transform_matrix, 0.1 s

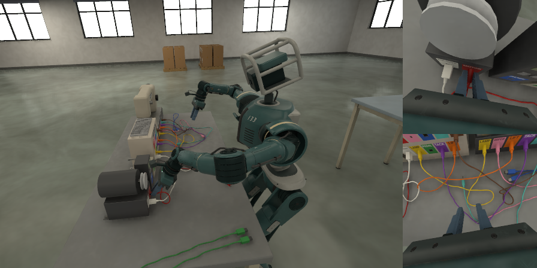R 356 -371 171, 38 6 -92, 17 -99 0, 29. L 569 162 55, 61 1 -79, 2 -100 0, 12. Base. Camera 425 880 672, -9 -89 -45, -99 11 -3
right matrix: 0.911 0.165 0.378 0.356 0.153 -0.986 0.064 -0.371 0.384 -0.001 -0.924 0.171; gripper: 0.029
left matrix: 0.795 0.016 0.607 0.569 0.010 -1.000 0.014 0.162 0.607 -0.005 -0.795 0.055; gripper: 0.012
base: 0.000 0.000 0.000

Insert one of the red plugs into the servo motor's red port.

right matrix: 0.911 0.165 0.378 0.356 0.153 -0.986 0.064 -0.372 0.384 -0.001 -0.923 0.171
left matrix: 0.791 0.016 0.612 0.568 0.011 -1.000 0.012 0.162 0.612 -0.003 -0.791 0.054; gripper: 0.001
